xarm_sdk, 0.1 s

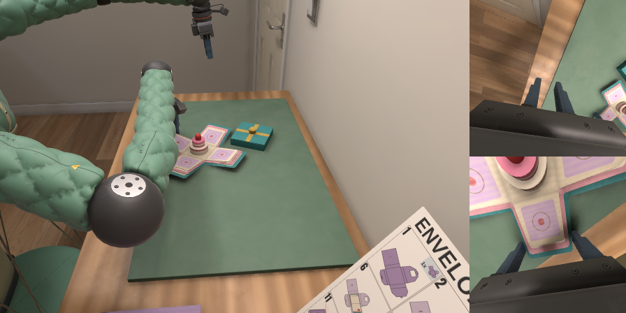R 612 17 28, 1 0 -100, -62 -79 0, 90. L 800 327 184, 13 0 -99, 0 -100 0, 27. Base. Camera 641 -875 586, 17 79 -59, 98 -21 0
right.set_servo_cartesian([612.1, 17.0, 28.2, 180.0, -0.4, -38.0])
right.set_gripper_position(694)
left.set_servo_cartesian([800.0, 327.5, 184.5, 179.9, -7.6, -0.2])
left.set_gripper_position(209)
base.move(0.0, 0.0, 0.0)

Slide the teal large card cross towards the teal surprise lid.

right.set_servo_cartesian([611.9, 17.1, 27.9, 180.0, -0.3, -38.2])
right.set_gripper_position(826)
left.set_servo_cartesian([799.7, 327.0, 184.7, 179.9, -7.6, -0.2])
